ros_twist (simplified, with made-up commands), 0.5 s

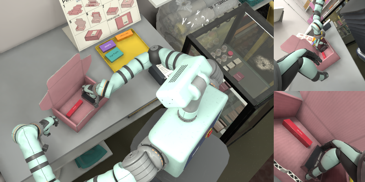R 493 11 870, 0 0 -100, 100 0 0, 78, tips 13 -8 104, 17 84 106, 3 82 105. L 462 282 1011, 2 -9 -100, -18 98 -9, 34, tips 13 -16 104, 18 -63 105, 4 -63 105. Base. Camera -76 549 2340, 24 -42 -87, -80 -60 7

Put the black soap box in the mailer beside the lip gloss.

right_twist: {linear: {x: 0.000, y: 0.001, z: 0.000}, angular: {x: 0.00, y: 0.00, z: 0.00}}
right_gripper: {position: 0.081}
right_thumb: {thumb_x: 0.002, thumb_y: -0.030, thumb_z: -0.008}
right_index: {index_x: 0.000, index_y: 0.022, index_z: -0.008}
right_middle: {middle_x: 0.000, middle_y: 0.024, middle_z: -0.001}
left_twist: {linear: {x: 0.000, y: 0.000, z: 0.000}, angular: {x: 0.00, y: 0.00, z: 0.00}}
left_gripper: {position: 0.034}
left_thumb: {thumb_x: 0.000, thumb_y: 0.000, thumb_z: 0.000}
left_index: {index_x: 0.000, index_y: 0.000, index_z: 0.000}
left_middle: {middle_x: 0.000, middle_y: 0.000, middle_z: 0.000}
cmd_vel: {linear: {x: 0.000, y: 0.000}, angular: {z: 0.000}}
